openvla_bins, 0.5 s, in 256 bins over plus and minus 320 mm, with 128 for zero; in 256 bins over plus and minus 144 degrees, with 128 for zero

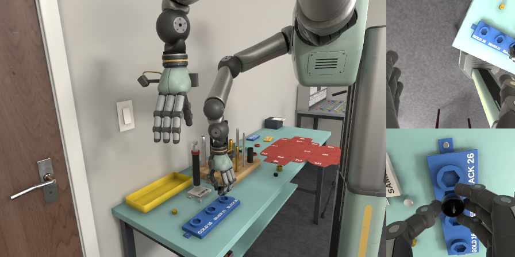R 106 232 974, 6 97 25, 74 13 -66, 24, tips 0 -19 144, 23 14 145, 0 23 147, -23 14 145. L -35 -2 623, 4 97 26, 32 -26 91, 126, tips 0 76 145, 23 -74 147, 0 -74 147, -23 -74 147. Base. Camera 524, -4 -97 -26

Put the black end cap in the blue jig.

133 135 135 127 129 127 20 128 128 128 128 128 128 128 128 128 128 128 128 128 128 128 128 128 128 255 128 128 128 128 128 128 128 128 128 128 128 128 128 128 128
